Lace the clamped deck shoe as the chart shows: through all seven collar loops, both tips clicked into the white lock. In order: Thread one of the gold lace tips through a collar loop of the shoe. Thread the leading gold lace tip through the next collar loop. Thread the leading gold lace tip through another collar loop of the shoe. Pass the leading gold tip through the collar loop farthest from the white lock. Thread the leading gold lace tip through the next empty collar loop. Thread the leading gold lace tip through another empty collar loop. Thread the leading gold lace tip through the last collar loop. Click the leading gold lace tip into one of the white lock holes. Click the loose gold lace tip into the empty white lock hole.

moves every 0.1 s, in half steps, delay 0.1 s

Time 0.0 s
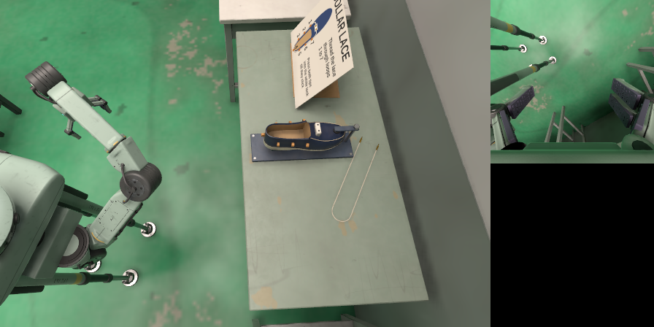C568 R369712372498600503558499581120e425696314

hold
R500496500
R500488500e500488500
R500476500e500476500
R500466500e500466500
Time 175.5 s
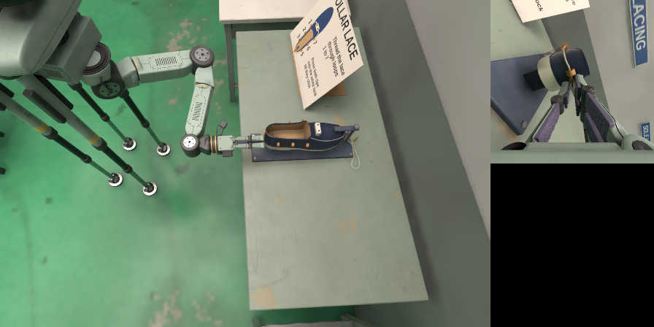C568 R514727360600500505502407464005e458722447

hold
hold
hold
hold
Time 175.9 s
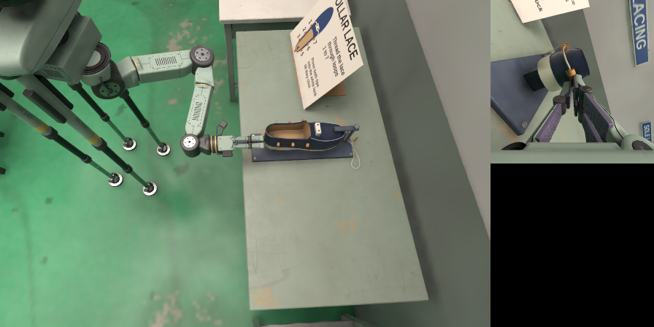C568 R514727360600500505502407463003e458722447

R499500496498502499500e501496496
R496502491500502500500e505492491
R497504487508500500500e508490486
R497508487516500500500
R500512494533500501500
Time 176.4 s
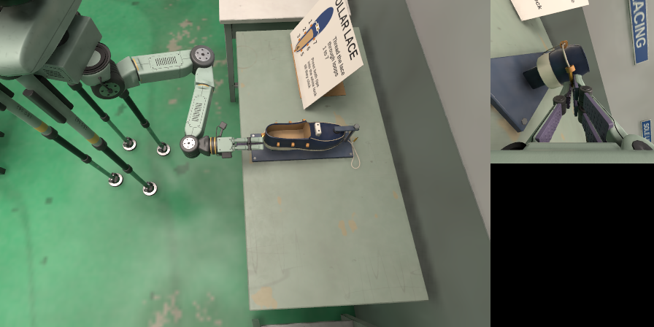C568 R513727358600500505502408460003e460720445

R500518500547500502500
R499520502553500502500
R499520502553500502500
R500520506555500504500
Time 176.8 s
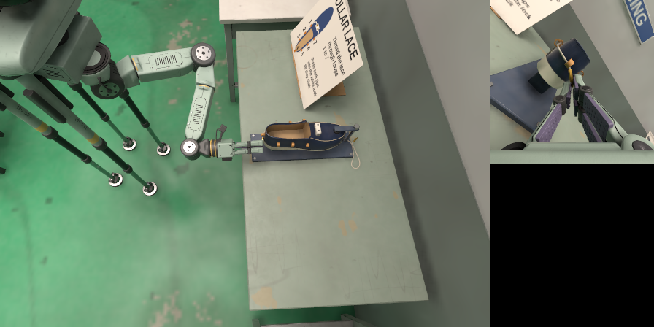C568 R513731358600499504502427431003e462712443

R501522511555500504500e509450488
R501524513557500503500
R501522513557498503500
R500520515555498502500
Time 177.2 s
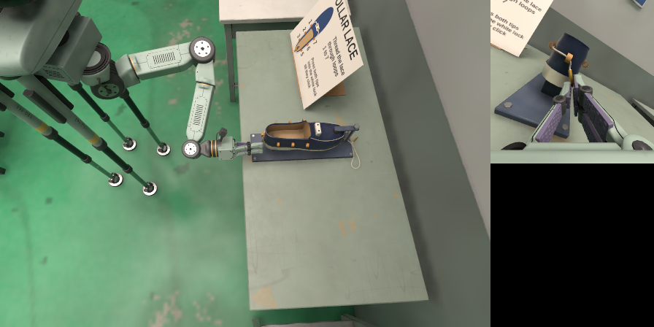C568 R513736360600500504504462408003e463701440

R502518515553500504500
R502518515553500504500
R502516515549500503514
R500510508531500502500
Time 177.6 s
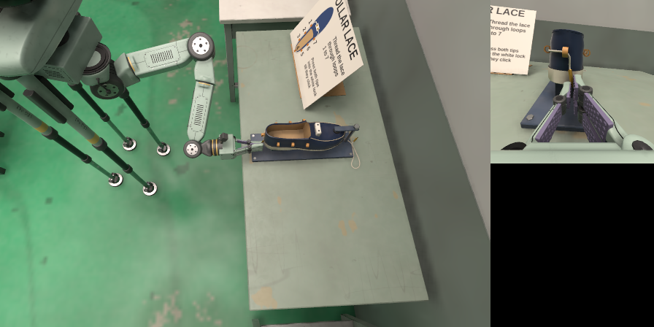C568 R514740363600500505505501400003e463693437

R499504502510500501500
hold
hold
hold
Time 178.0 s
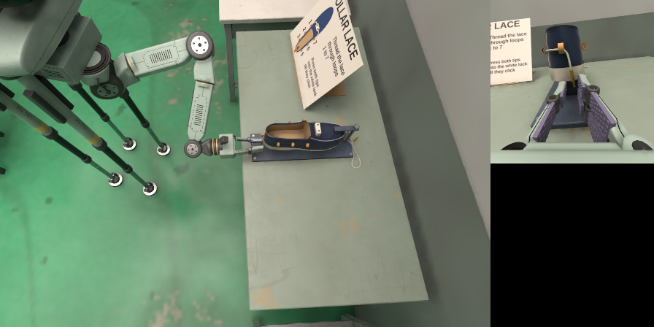C568 R514741364600500504504511401020e463692437

R498498501
R484496500
R469492498499498502500
R468480498494494509500
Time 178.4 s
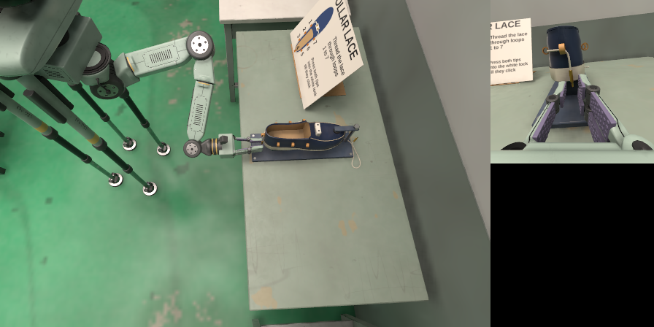C568 R511740364600500505505510401020e463692436

R476470498487488517500
R482464499484484523500e498492508
R484466498486486521500
R490478499491492512500
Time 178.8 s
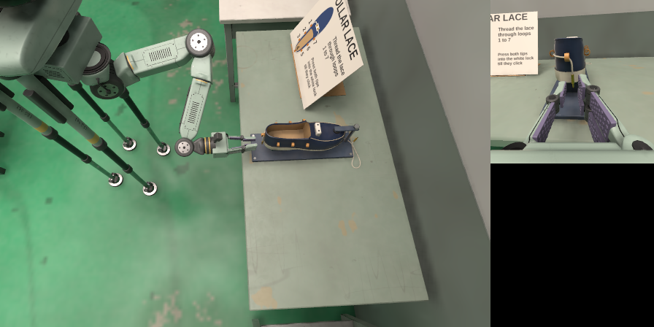C568 R506734363598514513512502401020e463691438

hold
R500500500500498500500
hold
hold
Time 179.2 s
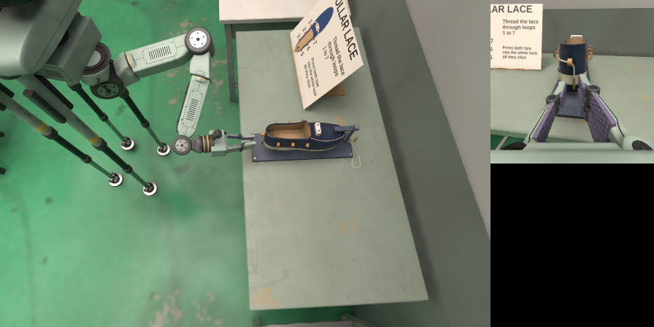C568 R505732363597518515515500401020e463691438

hold
B500499500
B500498501
B500496502
B500494503
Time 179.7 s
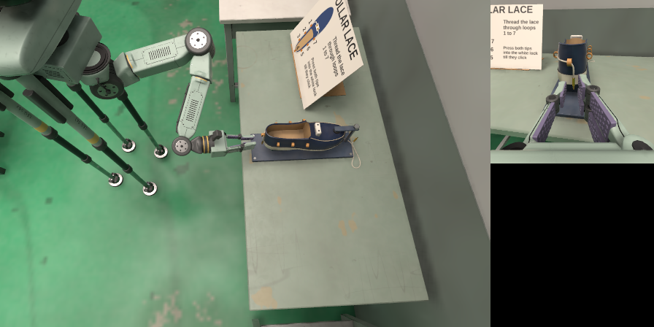C568 R505732363597518515515500401020e463691437

B500493504
B500491505
B500489506
B500487506
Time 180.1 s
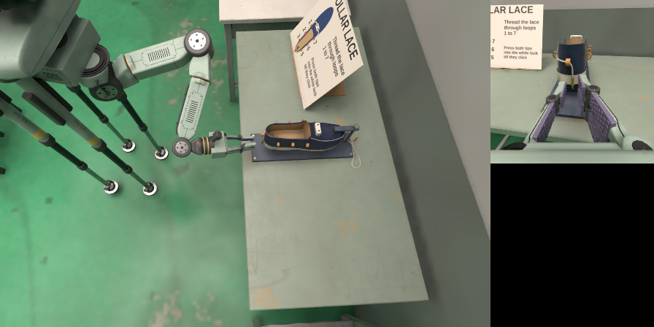C568 R505732362597518517517500401020e462691436

B500486507
B500485508
B500484509
B500481509
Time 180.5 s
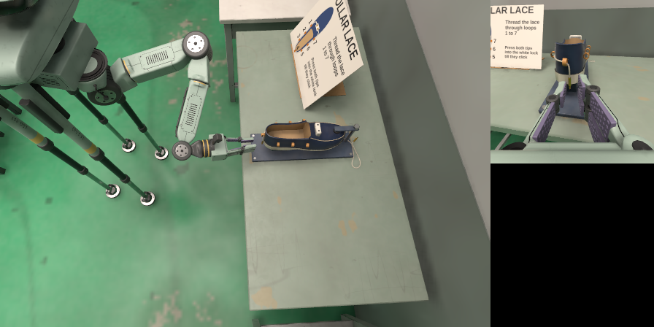C568 R505732360597518519519500402020e460691433

B500480510
B500478511
B500477512
B501476512
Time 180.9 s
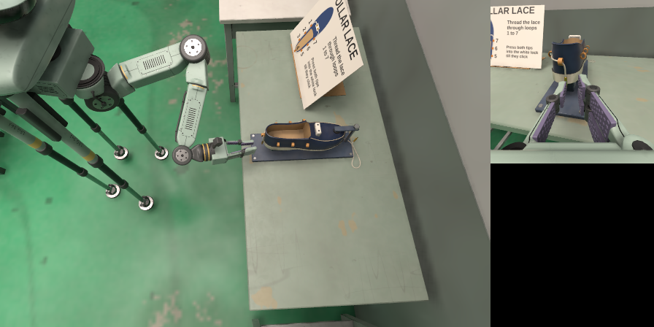C568 R505732357596518522522500402020e458691428

B501474513
B500473514
B500471515
B500470515
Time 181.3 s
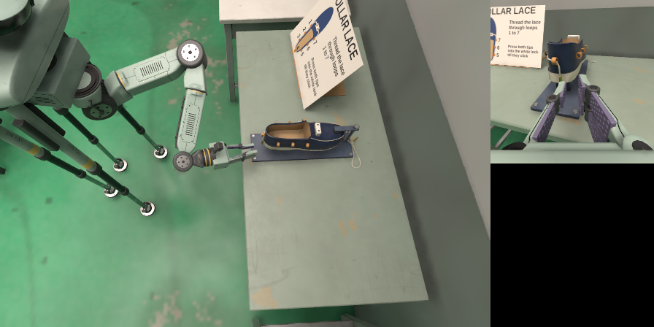C568 R506732354595518526526500403020e455691422

B500469516
B500468517
B501466518
B501464518
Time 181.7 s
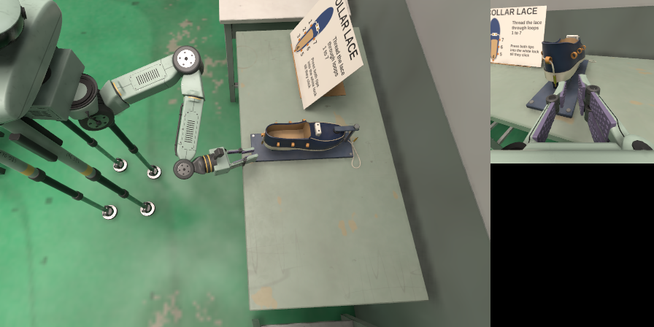C568 R506732349594518530531500405020e453691415

B500464518
B500463519
B501463520
B501462520
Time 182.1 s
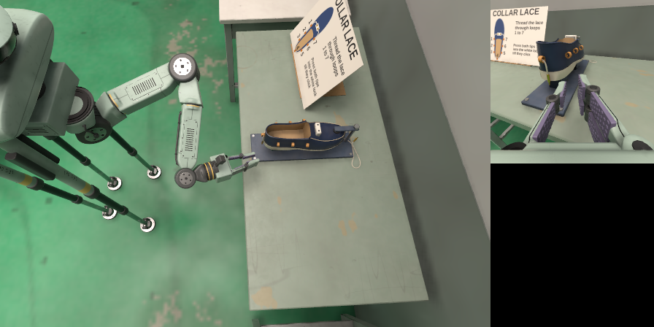C568 R507732344592517535536500407020e450691407

B500460520
B500459520
B501459521
B501458522
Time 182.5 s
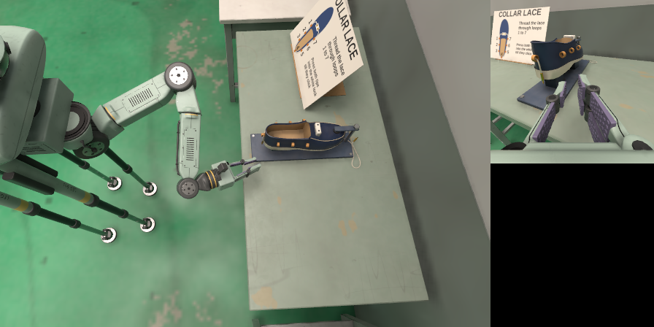C568 R509732338589517542542500409020e448691398

B501456523
B500455523
B500456522
B501455523
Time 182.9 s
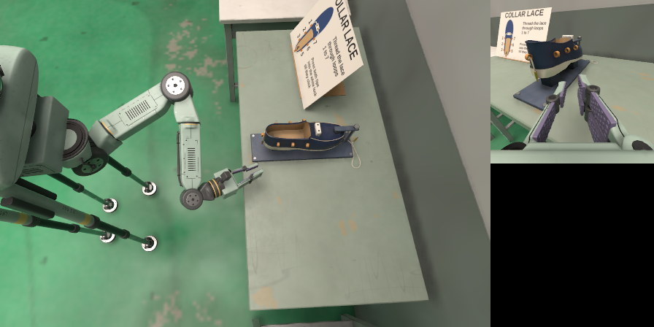C568 R511732333587518547548500412020e445691388

B501454523
B501454524
B501454524
B501453524
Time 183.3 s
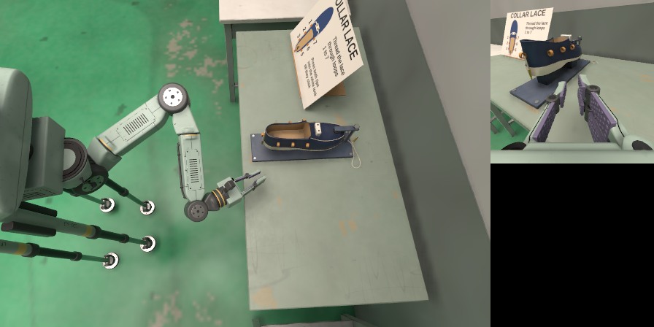C568 R513732327583518553554500416020e444691377

B501453524
B501452525
B501452525
B500453524
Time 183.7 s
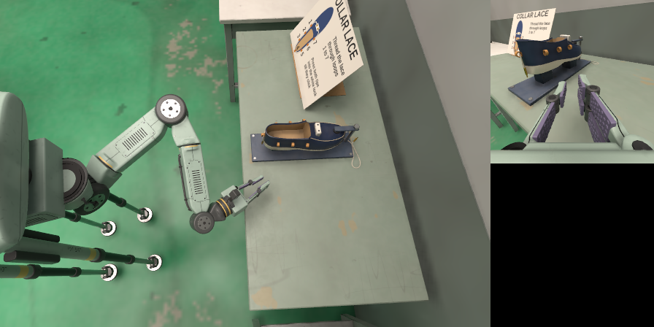C568 R517732321578518560561500420020e444691366

B500453524
B501454524
B501452524
B501452524
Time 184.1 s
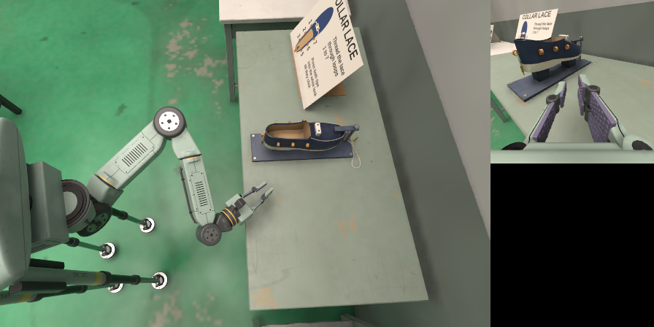C568 R519732316574518565566500424020e444691355

B501454524
B501453525
B501454524
B501454523
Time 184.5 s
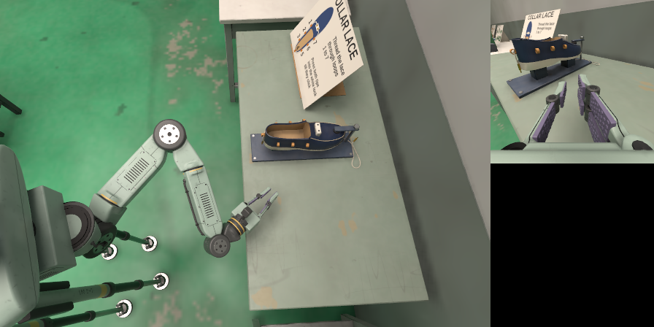C568 R523732311569518570571500429020e445691344

B500455523
B500456522
B501456522
B501456522
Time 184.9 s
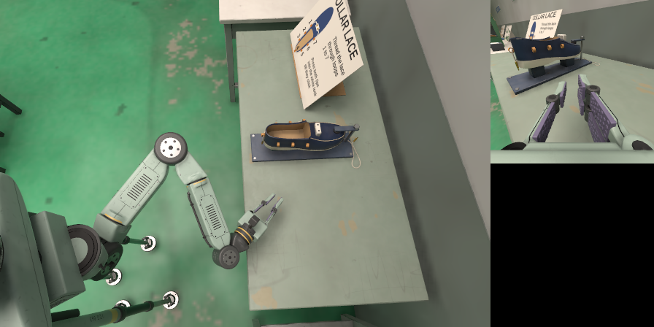C568 R527732306564518574576500434020e447691334

B501457522
B500458522
B500459521
B501459521
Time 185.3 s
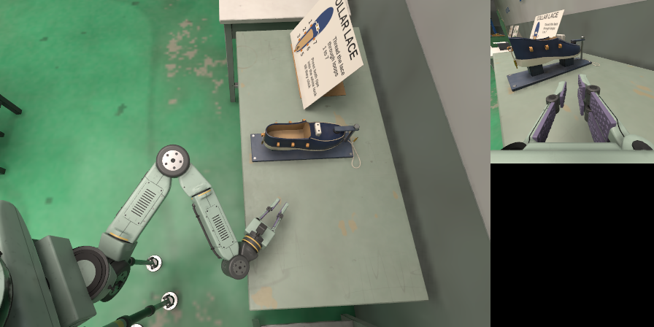C568 R531732301559518579580500440020e449691324

B501460521
B501461520
B500462520
B500463519
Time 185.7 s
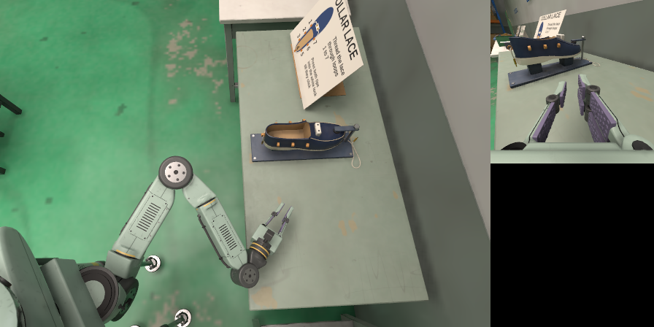C568 R535732298554518582583500445020e452691315

B500464519
B501465517
B501467517
B500468517
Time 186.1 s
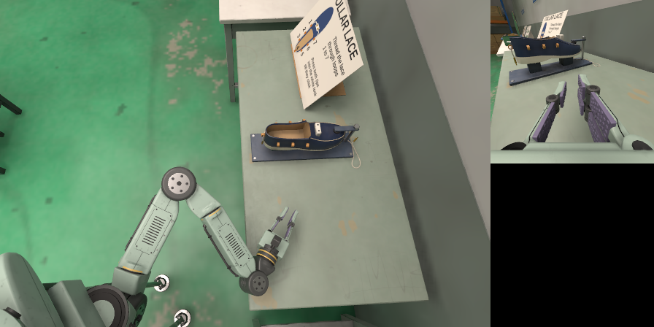C568 R539732294550518585586500449020e455691308

B500469516
B500470515
B500471515
B500473514
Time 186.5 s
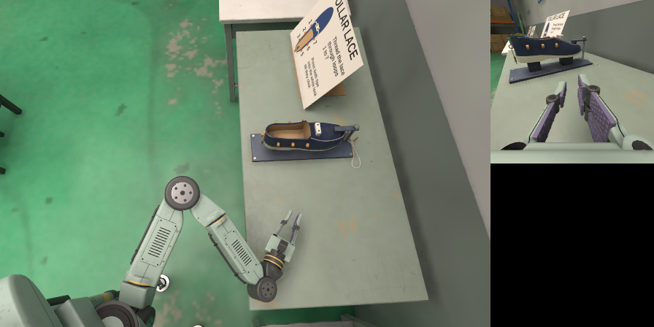C568 R542732292546518587589500454020e457691301

B500474513
B500475512
B500477512
B501479511
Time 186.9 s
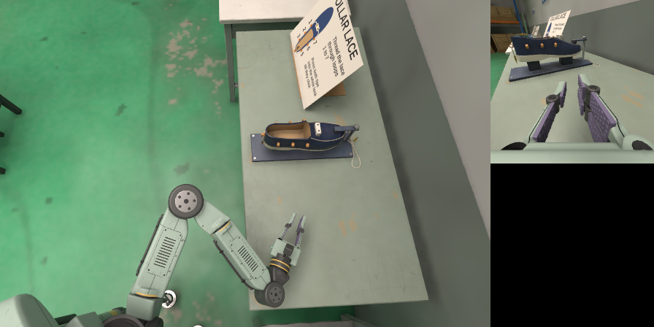C568 R545732290542518589590500457020e460691296

B501480510
B500481509
B500483509
B500485508
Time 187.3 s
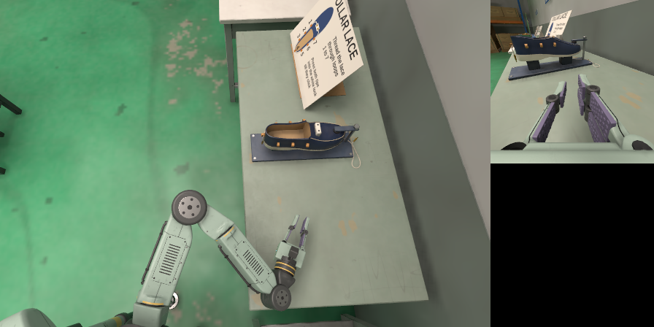C568 R548732288539518590592500460020e462691292

B500486507
B500488506
B500489506
B500491505
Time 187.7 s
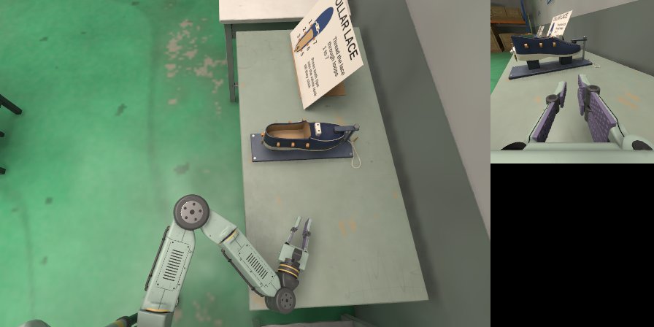C568 R549732287537518591592500462020e464691290

B500492504
B500494503
B500496502
hold
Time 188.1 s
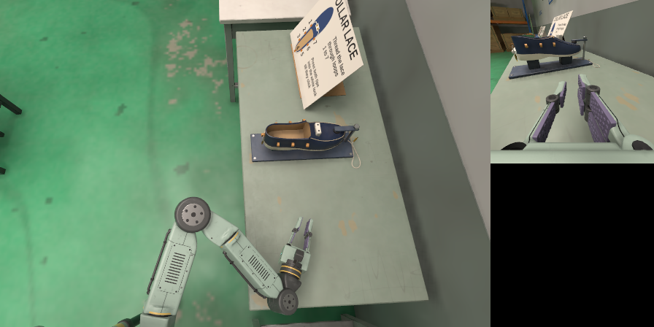C568 R550732287537518591593500463020e464691288

hold
hold
R461496517495514505496
R425492535491526513500
R407490547490528515500
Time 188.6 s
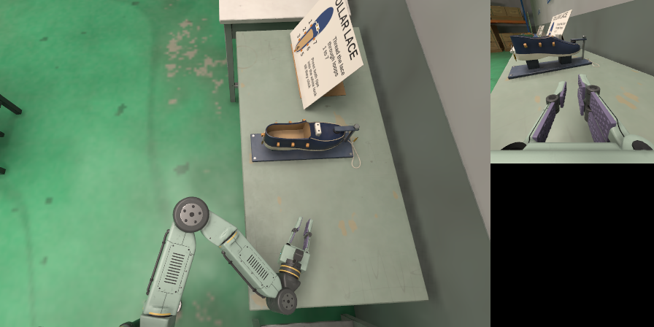C568 R545732289542521589590502457017e449686290

R411492547492526517500
R414496551495522518500e321460463
R418494556497518518500e333482451
R423494565497518518500e342494438
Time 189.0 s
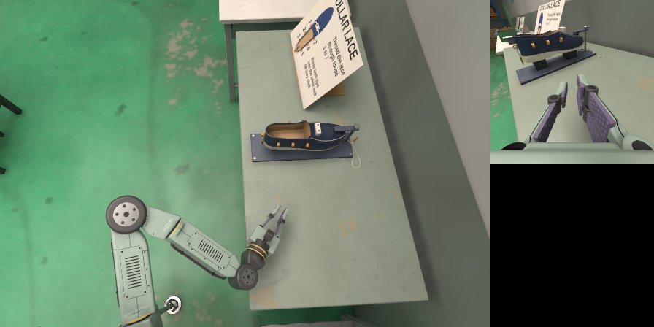C568 R526730300553531579581510442016e412678283

R428494568496518516500e362492428
R434496575496520514500e382496427
R438498582492522508500e401496428
R446498583487524499500e431490438
